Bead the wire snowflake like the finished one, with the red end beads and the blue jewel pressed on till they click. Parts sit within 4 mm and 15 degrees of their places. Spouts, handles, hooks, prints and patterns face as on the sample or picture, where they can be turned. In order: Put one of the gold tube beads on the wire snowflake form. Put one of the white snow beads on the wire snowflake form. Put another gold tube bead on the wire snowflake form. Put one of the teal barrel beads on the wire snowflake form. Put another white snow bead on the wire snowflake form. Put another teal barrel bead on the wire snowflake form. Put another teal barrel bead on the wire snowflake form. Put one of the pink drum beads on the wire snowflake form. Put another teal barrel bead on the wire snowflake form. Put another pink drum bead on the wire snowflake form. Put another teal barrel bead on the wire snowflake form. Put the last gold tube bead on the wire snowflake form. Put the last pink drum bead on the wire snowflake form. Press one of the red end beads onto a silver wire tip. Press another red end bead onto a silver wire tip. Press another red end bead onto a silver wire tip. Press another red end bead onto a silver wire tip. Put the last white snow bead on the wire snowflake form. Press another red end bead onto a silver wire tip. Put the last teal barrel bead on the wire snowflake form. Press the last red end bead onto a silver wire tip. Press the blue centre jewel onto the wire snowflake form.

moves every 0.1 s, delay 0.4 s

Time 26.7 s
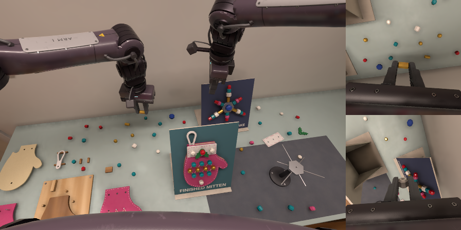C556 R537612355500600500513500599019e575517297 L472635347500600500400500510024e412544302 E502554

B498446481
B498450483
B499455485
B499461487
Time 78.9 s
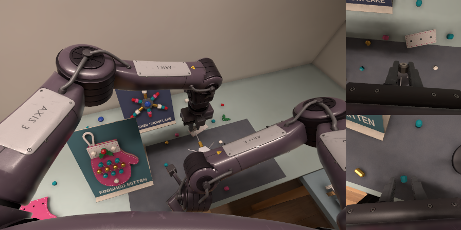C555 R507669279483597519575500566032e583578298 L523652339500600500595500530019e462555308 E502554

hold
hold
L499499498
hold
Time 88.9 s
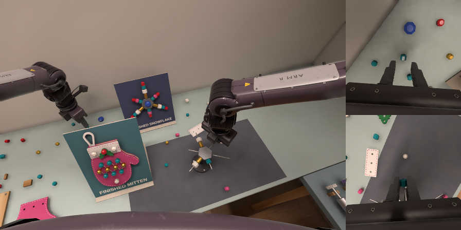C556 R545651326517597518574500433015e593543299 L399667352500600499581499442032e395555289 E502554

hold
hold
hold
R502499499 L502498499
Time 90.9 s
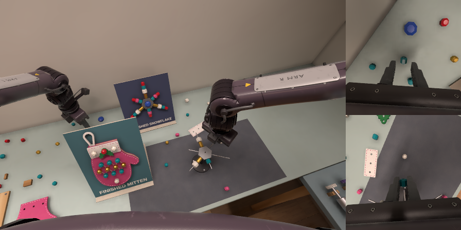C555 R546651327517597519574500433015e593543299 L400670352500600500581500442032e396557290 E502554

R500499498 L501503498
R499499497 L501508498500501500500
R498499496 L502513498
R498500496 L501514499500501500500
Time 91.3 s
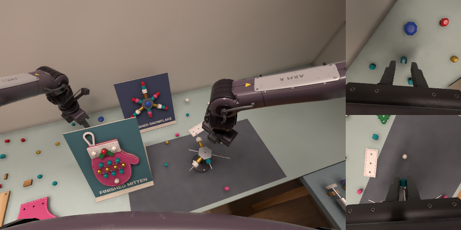C555 R546651327517597519574500433015e594543299 L400670352500600500581500442032e396557290 E502554

R498500496 L501510499
R498499495 L501505499
R497499494 L501502499
R495500493 L501500498500500500468
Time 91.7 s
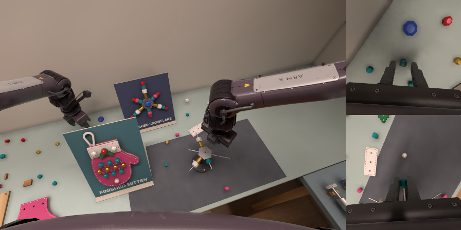C555 R545651326517597519574500433015e593543299 L400674352500600500581500441032e397559291 E502554

R493500491
R492499489
R492499489
R493500490
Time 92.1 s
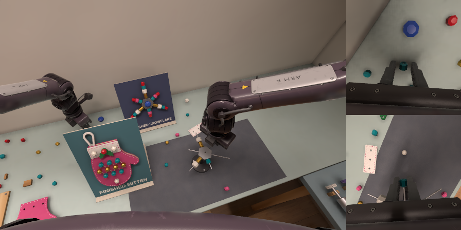C555 R543651324517597519574500433015e592543300 L400677352500600500580500440032e398562291 E502554

R495500492
R497499495500500500510
hold
hold
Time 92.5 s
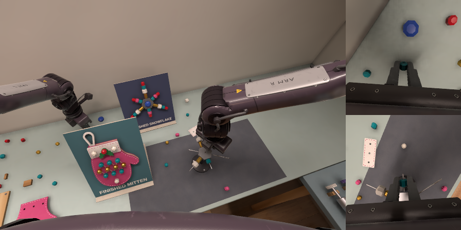C555 R540651320517597519574500433015e590544301 L400677352500600500580499440015e399562292 E502554

R501500499
hold
hold
hold
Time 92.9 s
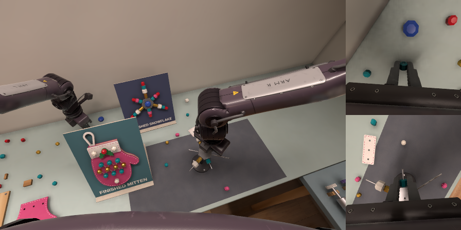C555 R538651318517597519574500433015e588544302 L400677352500600500580499440015e399562292 E502554

hold
hold
hold
hold
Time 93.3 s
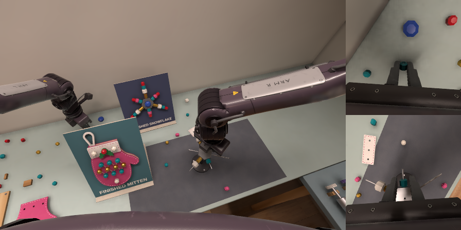C555 R538651318517597519574500433025e588544302 L400677352500600500580499440015e399562292 E502554

hold
hold
hold
hold
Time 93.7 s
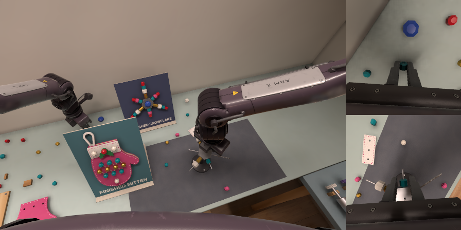C555 R538651318517597519574500433025e588544302 L400677352500600500580499440015e399562292 E502554

hold
hold
hold
hold
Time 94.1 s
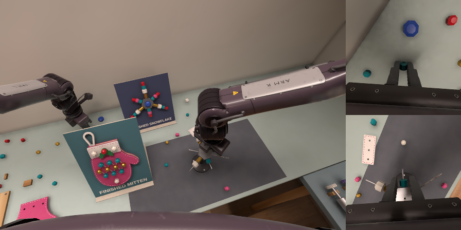C555 R538651318517597519574500433025e588544302 L400677352500600500580499440015e399562292 E502554

hold
hold
hold
hold
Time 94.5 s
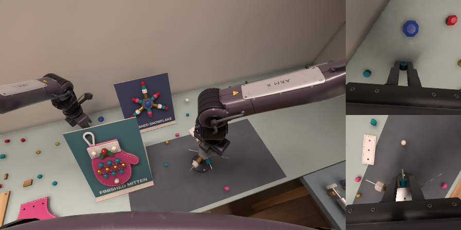C555 R538651318517597519574500433025e588544302 L400677352500600500580499440015e399562292 E502554

hold
hold
hold
hold
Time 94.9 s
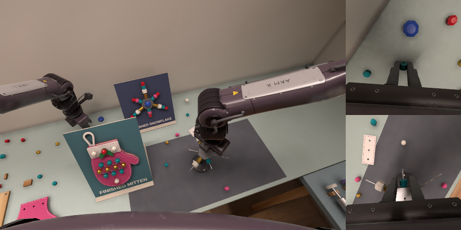C555 R538651318517597519574500433025e588544302 L400677352500600500580499440015e399562292 E502554

hold
hold
hold
hold
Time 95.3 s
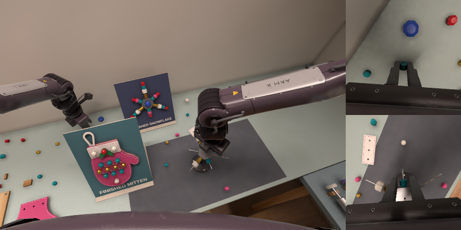C555 R538651318517597519574500433025e588544302 L400677352500600500580499440015e399562292 E502554

hold
hold
hold
hold
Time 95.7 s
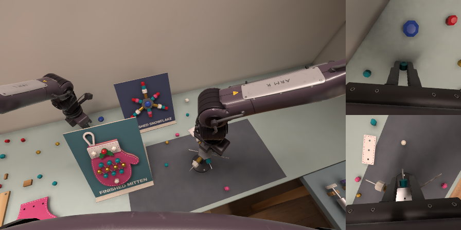C555 R538651318517597519574500433025e588544302 L400677352500600500580499440015e399562292 E502554

hold
hold
hold
hold
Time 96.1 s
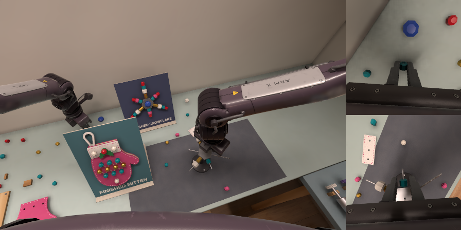C555 R538651318517597519574500433025e588544302 L400677352500600500580499440015e399562292 E502554

hold
hold
hold
hold
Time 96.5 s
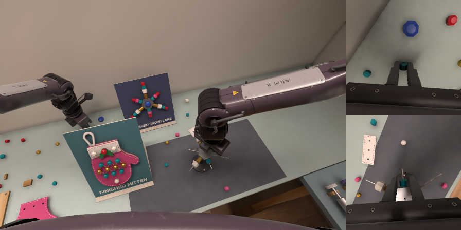C555 R538651318517597519574500433025e588544302 L400677352500600500580499440015e399562292 E502554

hold
hold
hold
R501496498 L502491499
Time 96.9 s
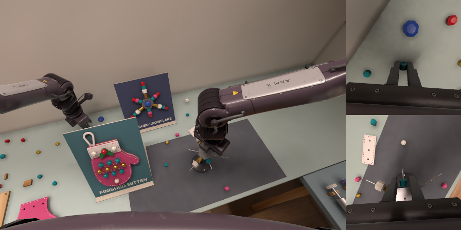C555 R538651318517597519574500433025e588544302 L400677352500600500580499440015e399562292 E502554

R500492499 L504481498
R499487502 L512468497500501501500
R498483506500499500509 L521458496
R496482513499494501500 L531453495499501501500
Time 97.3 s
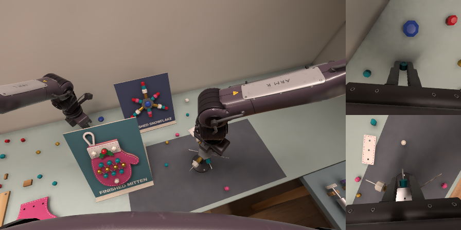C556 R538651318517597519574500433025e588544302 L400677352500600500580499440015e399562291 E502554

R494484520497488503500 L538453493498502501500
R492486527495481504500 L544456493498502501500
R490486532494475504500e500490498 L548460492498501501500
R488485535493471504500e493489501 L551464491e513483510
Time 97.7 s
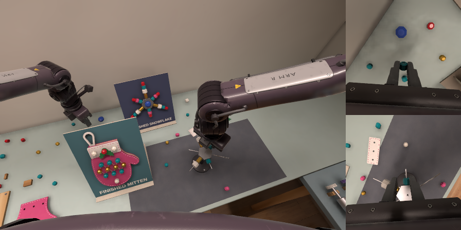C555 R537645321517597519575500434025e589541301 L406662352499600500580501440015e395554289 E502554

R487486536491469503500e486491504 L552466489499501500500e516482512
R488487537491469502500e476494508 L553469488e519480513
R489489536492471501500e469496510 L554472487500499499500e522480514
R492494531494478501500e468500510 L556475486e526479514
